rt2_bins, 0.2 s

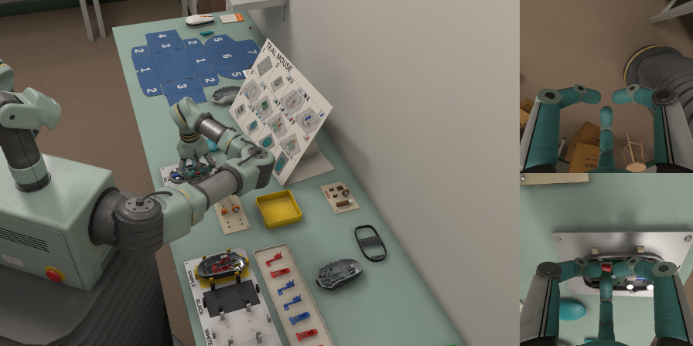R 517 -117 26, 6 -4 -100, -9 99 -5, 14, tips 0 -16 132, 15 9 133, -10 6 130. L 372 383 133, 0 0 -100, 28 -96 0, 18, tips 0 17 133, 14 -9 133, -15 -9 132. Base. Camera -545 -657 1175, 68 21 -70, 31 -95 1

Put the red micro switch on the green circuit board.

0 124 125 134 134 138 128 227 128 128 128 127 128 128 128 128 128 128 128 128 128 128 128 222 128 128 128 128 128 128 128 128 128 128 128 128
